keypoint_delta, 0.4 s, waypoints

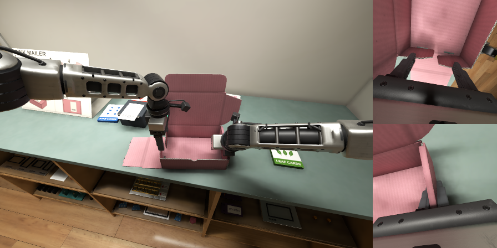R 143 477 376, 1 85 52, 100 0 -2, 10. L -85 416 369, 1 100 0, -6 0 -100, 82. Base. Head 3 43. Camera 1299, 0 69 73, 100 0 0

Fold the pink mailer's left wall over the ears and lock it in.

R500518499505498503496498504 L470481489517500548479501449 B500500500
